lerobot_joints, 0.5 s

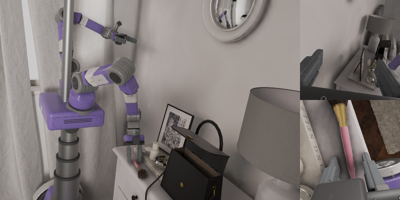R joints 79 43 35 135 59 -58 -22, 218 -459 883, -7 -42 -91, -99 16 0, 44. L joints -5 -11 -12 120 69 65 69, 382 95 1412, 38 -92 -11, -92 -38 -4, 94. Torso joints 330. Camera -352 -1485 1551, 49 82 -28, 87 -48 13
{"right_j1.pos": 78.5, "right_j2.pos": 42.8, "right_j3.pos": 34.6, "right_j4.pos": 134.5, "right_j5.pos": 58.8, "right_j6.pos": -57.8, "right_j7.pos": -21.9, "right_grip.pos": 47, "left_j1.pos": -5.1, "left_j2.pos": -10.6, "left_j3.pos": -11.7, "left_j4.pos": 119.8, "left_j5.pos": 68.7, "left_j6.pos": 64.9, "left_j7.pos": 68.7, "left_grip.pos": 100, "t1.pos": 330.3}

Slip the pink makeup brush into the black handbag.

{"right_j1.pos": 78.5, "right_j2.pos": 42.7, "right_j3.pos": 34.6, "right_j4.pos": 134.5, "right_j5.pos": 58.8, "right_j6.pos": -57.8, "right_j7.pos": -21.9, "right_grip.pos": 0, "left_j1.pos": -5.1, "left_j2.pos": -10.6, "left_j3.pos": -11.7, "left_j4.pos": 119.8, "left_j5.pos": 68.7, "left_j6.pos": 64.9, "left_j7.pos": 68.7, "left_grip.pos": 100, "t1.pos": 330.3}
